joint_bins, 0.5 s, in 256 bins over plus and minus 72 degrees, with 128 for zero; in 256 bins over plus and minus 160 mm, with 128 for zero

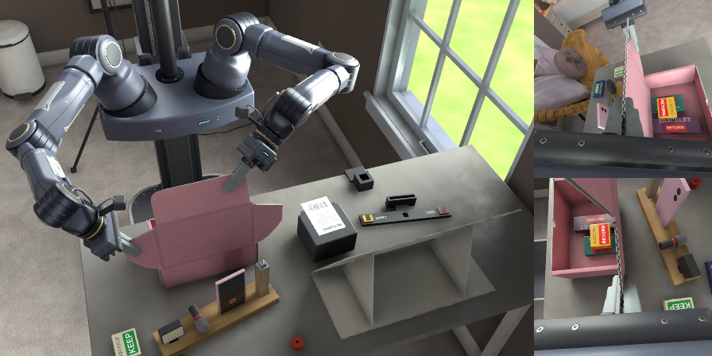R joints 33 85 99 50 100 -96 -72, 640 -204 178, 1 53 -85, 100 0 1, 2. L joints 36 78 92 83 110 -55 -62, 612 26 285, 32 -76 -56, -87 -1 -49, 2. Torso joints 547. Base. Camera 1434 -157 1179, -66 22 -72, 31 95 1

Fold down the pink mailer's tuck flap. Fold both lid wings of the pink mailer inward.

128 128 128 127 128 128 128 0 142 132 122 154 99 160 125 1 128 128 128 128
